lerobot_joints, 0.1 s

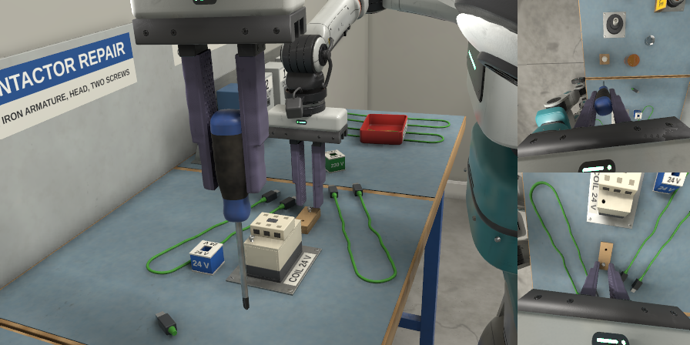R joints 100 36 -107 115 -88 76 -2, 391 -128 40, 0 0 -100, 99 -17 0, 21. L joints 143 62 -114 108 -60 106 132, 368 318 287, 1 0 -100, 100 -5 1, 29. Torso joints 387. Base. Camera 218 734 478, 27 -88 -40, -96 -26 -7
{"right_j1.pos": 99.6, "right_j2.pos": 36.4, "right_j3.pos": -107.2, "right_j4.pos": 115.5, "right_j5.pos": -87.9, "right_j6.pos": 76.3, "right_j7.pos": -2.5, "right_grip.pos": 16, "left_j1.pos": 143.4, "left_j2.pos": 62.4, "left_j3.pos": -114.0, "left_j4.pos": 108.2, "left_j5.pos": -60.2, "left_j6.pos": 105.5, "left_j7.pos": 131.9, "left_grip.pos": 23, "t1.pos": 386.8, "forward.pos": 0.0, "left.pos": 0.0, "turn_left.pos": 0.0}

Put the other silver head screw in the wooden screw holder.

{"right_j1.pos": 103.0, "right_j2.pos": 35.9, "right_j3.pos": -103.9, "right_j4.pos": 114.9, "right_j5.pos": -83.0, "right_j6.pos": 79.9, "right_j7.pos": -3.0, "right_grip.pos": 16, "left_j1.pos": 143.4, "left_j2.pos": 62.4, "left_j3.pos": -114.0, "left_j4.pos": 108.1, "left_j5.pos": -60.2, "left_j6.pos": 105.6, "left_j7.pos": 131.8, "left_grip.pos": 0, "t1.pos": 386.9, "forward.pos": 0.0, "left.pos": 0.0, "turn_left.pos": 0.0}
